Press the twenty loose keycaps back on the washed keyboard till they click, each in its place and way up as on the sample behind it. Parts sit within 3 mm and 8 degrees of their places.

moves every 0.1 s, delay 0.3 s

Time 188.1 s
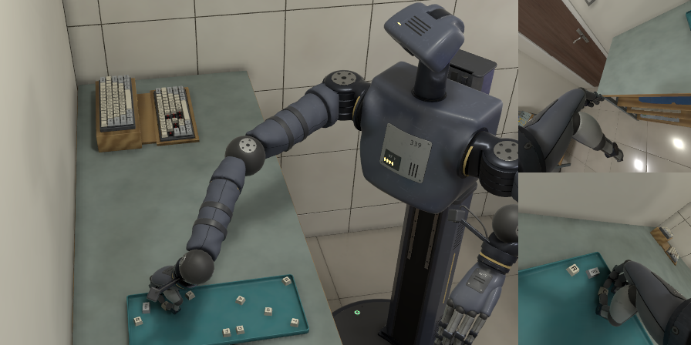C537 R446820537500600500432499573003t518534607i518560609m506543574r490540566l479539559e491751592 L593765477500600500567500574096t515512623i521394624m504394625r487393622l472396602e686742505

Rt501505496i501495496m500500497r500500497l500500497
Rm500500497r500500497l501500497
Rt500507497i501494497m500500497r500500497
Ri501493497m500500497r500500497l501501498
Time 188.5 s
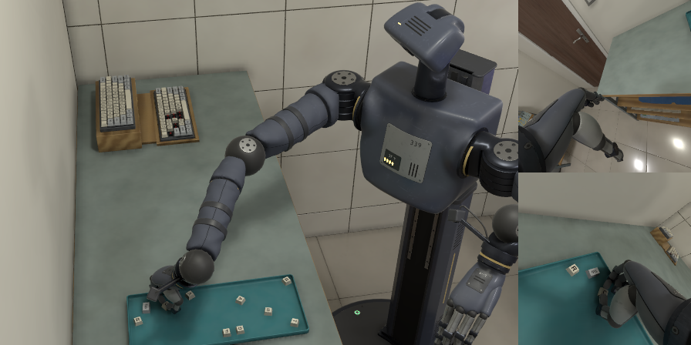C537 R446820537500600500432499573003t518533606i519559608m506543572r490540564l479539558e491751592 L593765477500600500567500574096t515512623i521394624m504394625r487393622l472396602e686742505

Rt500506497m500500497r500500497l500500498
Rm500500497r500500497l500500498
Rm500500497r500501497l500500498
R500499500
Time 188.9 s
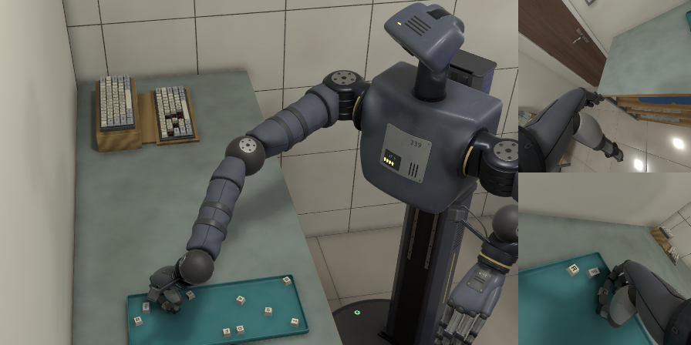C537 R446820538500600500432499573003t518533606i518559608m506543568r490540561l479540555e491751592 L593765477500600500567500574096t515512623i521394624m504394625r487393622l472396602e686742505

R500491502m500500497r500501498l500501498
R500482507500499500500e489482510
R498479521500497500500e477474529
R498480537500495500500m500502499r500501499l500501499e466476548
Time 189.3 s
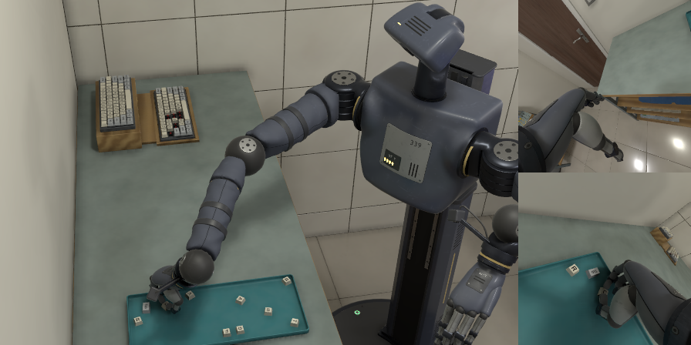C537 R446819538500600501432499573003t518533606i518559608m506543565r490541558l479540553e490750592 L593766477500600500567500574096t515512623i521394624m504394625r487393622l472396602e686742505

R497482548499493499500e466478558
R497484552500492499500e472481561
R498489553500492500500r499501499e479484561
R498495554500492500500e485488558
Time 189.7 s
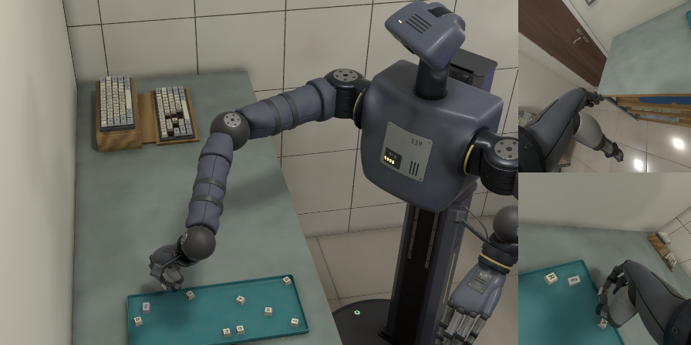C537 R445809555499600500425500567004t518533606i518559608m506545563r490542557l478542551e478739611 L593765477500600500567500574096t515512623i521394624m504394625r487393622l472396602e686741505

R498498555501492499500
R498499555501492499500
R497501555501492500500
R497500555500492500500
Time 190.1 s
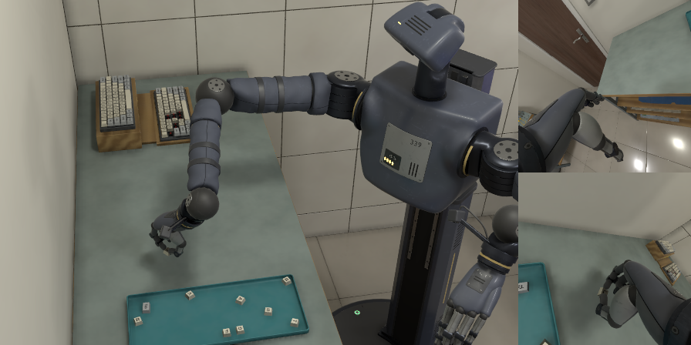C537 R444807578499600500418500557004t518533606i518559608m506545563r490542556l478542551e470734637 L593765477500600500567500574096t515512623i521394624m504394625r487393622l472396602e686742505

R498500554500491499500
R498500554501492499500
R497500554501492500500
R497500555500492500500
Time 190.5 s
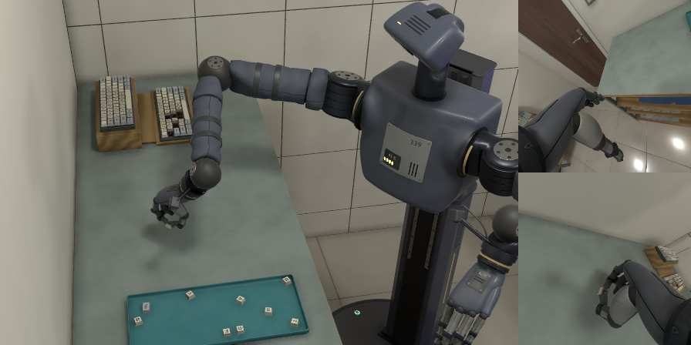C537 R443807600500600500412500547004t518533606i518559608m506545563r490542556l478542551e472735665 L593765477500600500568500574096t515512623i521394624m504394625r487393622l472396602e686742505

R497500555500492500500
R497500555500492500500
R497500555500492500500
R498500555500492500500e549524547
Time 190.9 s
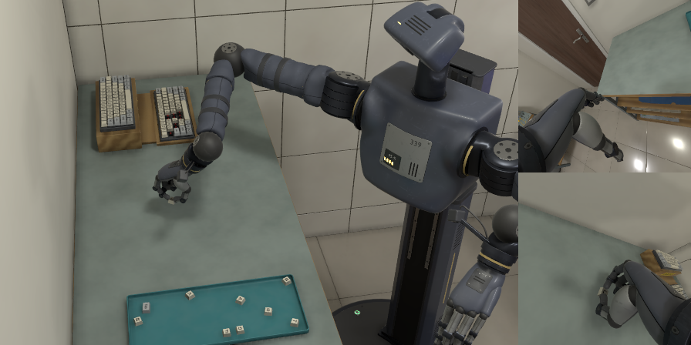C537 R441807624500600500407500536004t518533606i518559608m506545563r490542556l478542551e483741692 L593765477500600500567500574096t515512623i521394624m504394625r487393622l472396602e686742505

R498500555500492500500e551524540
R497501554500492500500
R497501555501492500500
R498500555501491501500
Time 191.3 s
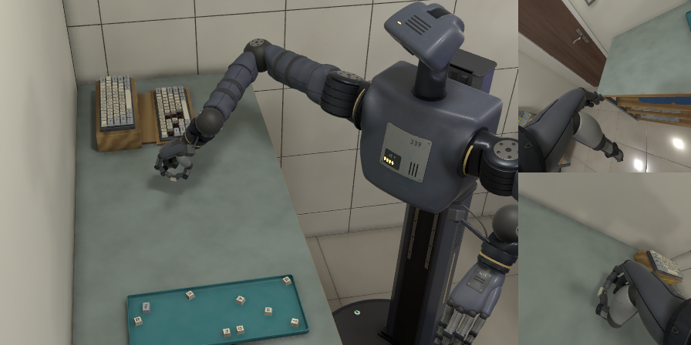C537 R440807648500600499403500524004t518533606i518559608m506545563r490542556l478542551e504750713 L593765477500600500568500574096t515512623i521394624m504394625r487393622l472396602e686742505

R498500555500491501500e544507517
R497500555500492500500e539505513
R497500555500492500500e532501509
R497500554500492500500e527499507
